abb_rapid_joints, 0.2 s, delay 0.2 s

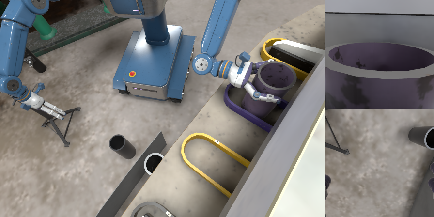R joints 114 5 51 -2 -63 -89, 687 -275 546, 0 0 -100, 8 100 0, 126, tips 0 -75 146, 12 74 147, -12 74 147. L joints 145 44 107 34 95 47, 531 630 765, 25 97 6, 97 -25 0, 83, tips 0 53 145, 12 -47 146, -12 -46 145. Torso joints 342. Camera 899 436 1259, -41 -23 -88, -25 96 -13
T_ROB_R: MoveAbsJ [114.2,5.2,50.6,-2.4,-62.5,-89.0], vmax, fine, tool0;
T_ROB_R: g_MoveTo 126.1;
T_ROB_R: Set_thumb [0.0,-74.9,145.6];
T_ROB_R: Set_index [11.5,73.6,146.7];
T_ROB_R: Set_middle [-11.5,73.6,146.7];
T_ROB_L: MoveAbsJ [144.7,43.5,106.9,34.3,94.6,47.2], vmax, fine, tool0;
T_ROB_L: g_MoveTo 82.5;
T_ROB_L: Set_thumb [0.0,53.0,144.6];
T_ROB_L: Set_index [11.5,-47.0,145.6];
T_ROB_L: Set_middle [-11.5,-46.3,145.3];
Set_torso [342.3];

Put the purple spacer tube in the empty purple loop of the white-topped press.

T_ROB_R: MoveAbsJ [114.3,5.2,50.6,-2.4,-62.5,-88.9], vmax, fine, tool0;
T_ROB_L: MoveAbsJ [149.0,40.9,117.9,36.9,98.8,50.5], vmax, fine, tool0;
T_ROB_L: g_MoveTo 126.1;
T_ROB_L: Set_thumb [0.0,77.4,144.5];
T_ROB_L: Set_index [11.5,-82.3,144.1];
T_ROB_L: Set_middle [-11.5,-81.2,143.5];
